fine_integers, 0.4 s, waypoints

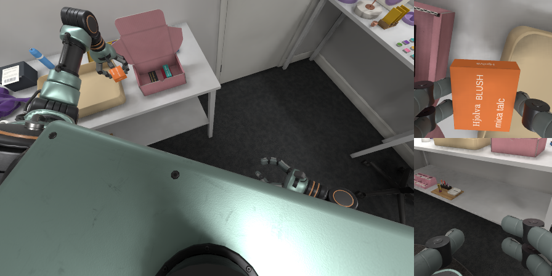R 280 -147 96, 24 91 -35, 97 -26 0, 35, tips 0 -26 146, 12 25 147, -12 25 147. L 509 574 139, 10 11 -99, -77 64 0, 51, tips 0 35 145, 12 -34 147, -12 -33 147. Base. Head 17 68. Camera 107 18 680, 36 11 -93, 29 -96 0
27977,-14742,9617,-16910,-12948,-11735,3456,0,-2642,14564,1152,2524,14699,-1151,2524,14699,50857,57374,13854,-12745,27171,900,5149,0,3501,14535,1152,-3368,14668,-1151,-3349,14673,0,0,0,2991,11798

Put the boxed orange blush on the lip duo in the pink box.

27972,-14799,9601,-16898,-12944,-11742,3463,0,-2671,14571,1151,2535,14713,-1152,2535,14713,57963,44685,12140,-10067,28166,751,3700,0,2548,14357,1151,-2604,14567,-1152,-2585,14571,0,28,-2,2989,11796
